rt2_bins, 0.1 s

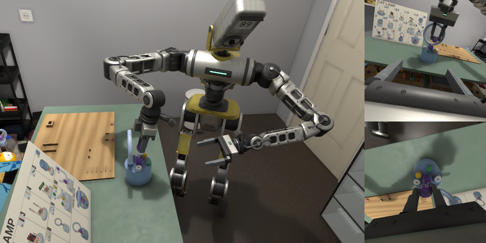R 480 -222 153, 8 -18 -98, 89 45 -1, 33. L 419 13 128, 40 -89 -21, -91 -41 -1, 110. Base. Camera 1208 40 798, -82 -13 -56, -22 97 9

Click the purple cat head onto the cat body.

0 129 128 125 127 128 126 203 128 128 128 128 128 128 0 128 128 128
